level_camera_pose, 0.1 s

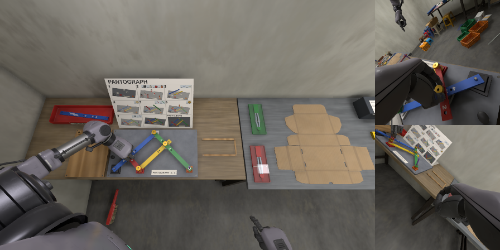R 273 773 -137, 0 100 0, -18 0 98, 0, tips 33 78 95, 26 110 121, 5 40 64, -11 37 59, -27 36 54. L -308 889 193, 1 100 1, -83 0 55, 17, tips 16 -29 124, 22 -61 125, 5 -61 125, -12 -43 56, -28 -40 51. Base. Head 35 68. Camera 939, 0 93 38, 100 0 0
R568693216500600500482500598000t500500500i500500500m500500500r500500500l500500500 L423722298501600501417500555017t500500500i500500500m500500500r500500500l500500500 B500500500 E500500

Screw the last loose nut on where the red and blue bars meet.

Rt500500499m500500501 L423722298500600500453500588002t502470488i499516494m500514494r500500501
